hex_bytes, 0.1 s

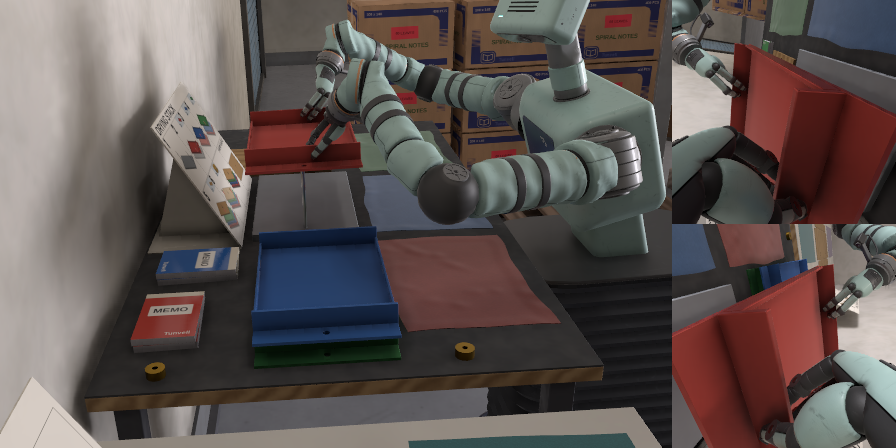R -77 419 1630, -56 83 -4, 7 0 -100, 0, tips 13 32 104, 18 44 105, 1 45 105. L -53 419 1337, -57 82 -3, 6 0 -100, 0, tips 12 -33 104, 17 -45 105, 1 -45 105. Base. Camera 1444, -1 39 92, 100 3 0

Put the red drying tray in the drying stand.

7FF729802800800800FFF80080080080080080080080080080172C803800800800FE8800800800800800800800800800800800800
